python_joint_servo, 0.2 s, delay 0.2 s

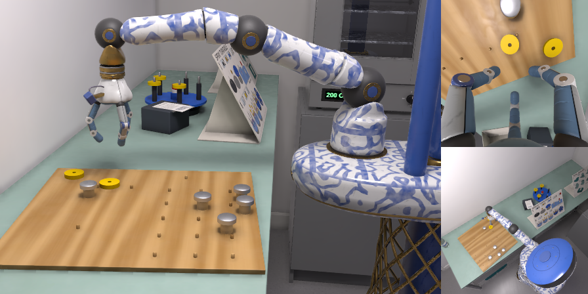R joints -19 61 -11 36 10 84 60, 674 173 123, 0 1 -100, 67 -74 -1, 57, tips 0 -36 147, 32 18 146, -31 19 146. Torso joints 583. Base. Camera 262 1417 530, 11 -94 -32, -99 -12 2
arm.servo_j([-0.329, 1.061, -0.195, 0.630, 0.183, 1.459, 1.052])
arm.gripper.move(0.057)
arm.move_thumb(0.000, -0.036, 0.147)
arm.move_index(0.032, 0.018, 0.146)
arm.move_middle(-0.031, 0.019, 0.146)
torso.move(0.583)
base.move(0.000, 0.000, 0.000)

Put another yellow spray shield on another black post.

arm.servo_j([-0.328, 1.059, -0.195, 0.632, 0.183, 1.458, 1.051])
arm.move_index(0.031, 0.018, 0.146)
base.move(0.000, 0.039, 0.000)
